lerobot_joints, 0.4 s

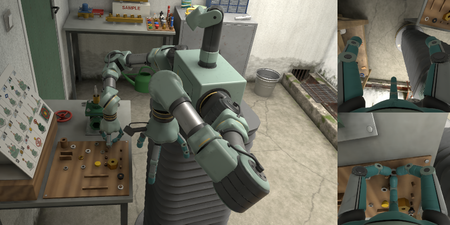R joints 64 48 -94 126 -148 98 99, 352 -203 8, 0 0 -100, -67 74 0, 14, tips 0 -15 133, 13 7 133, -13 7 133. L joints 121 68 -81 136 -104 135 -36, 278 298 366, 0 0 -100, 50 -87 0, 142, tips 0 82 147, 71 -41 147, -71 -41 147. Torso joints 404. Base. Camera 487 890 967, -29 -77 -57, -95 29 9
{"right_j1.pos": 63.6, "right_j2.pos": 48.0, "right_j3.pos": -94.1, "right_j4.pos": 125.7, "right_j5.pos": -148.5, "right_j6.pos": 97.9, "right_j7.pos": 98.7, "right_grip.pos": 10, "right_thumb_x.pos": 0.0, "right_thumb_y.pos": -14.8, "right_thumb_z.pos": 132.6, "right_index_x.pos": 13.0, "right_index_y.pos": 6.9, "right_index_z.pos": 132.7, "right_middle_x.pos": -13.0, "right_middle_y.pos": 7.2, "right_middle_z.pos": 132.7, "left_j1.pos": 121.0, "left_j2.pos": 67.8, "left_j3.pos": -81.5, "left_j4.pos": 136.0, "left_j5.pos": -104.2, "left_j6.pos": 134.6, "left_j7.pos": -36.1, "left_grip.pos": 100, "left_thumb_x.pos": 0.0, "left_thumb_y.pos": 82.0, "left_thumb_z.pos": 146.6, "left_index_x.pos": 71.1, "left_index_y.pos": -41.0, "left_index_z.pos": 146.5, "left_middle_x.pos": -71.1, "left_middle_y.pos": -41.0, "left_middle_z.pos": 146.5, "t1.pos": 404.0, "forward.pos": 0.0, "left.pos": 0.0, "turn_left.pos": 0.0}

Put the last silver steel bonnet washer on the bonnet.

{"right_j1.pos": 66.0, "right_j2.pos": 48.6, "right_j3.pos": -93.2, "right_j4.pos": 127.9, "right_j5.pos": -146.8, "right_j6.pos": 100.3, "right_j7.pos": 98.4, "right_grip.pos": 0, "right_thumb_x.pos": 0.0, "right_thumb_y.pos": -11.3, "right_thumb_z.pos": 130.3, "right_index_x.pos": 8.0, "right_index_y.pos": 4.5, "right_index_z.pos": 130.0, "right_middle_x.pos": -8.1, "right_middle_y.pos": 4.5, "right_middle_z.pos": 130.0, "left_j1.pos": 121.0, "left_j2.pos": 67.9, "left_j3.pos": -81.5, "left_j4.pos": 136.0, "left_j5.pos": -104.1, "left_j6.pos": 134.6, "left_j7.pos": -36.1, "left_grip.pos": 100, "left_thumb_x.pos": 0.0, "left_thumb_y.pos": 82.0, "left_thumb_z.pos": 146.6, "left_index_x.pos": 71.1, "left_index_y.pos": -41.0, "left_index_z.pos": 146.5, "left_middle_x.pos": -71.1, "left_middle_y.pos": -41.0, "left_middle_z.pos": 146.5, "t1.pos": 404.0, "forward.pos": 0.0, "left.pos": 0.1, "turn_left.pos": 0.0}
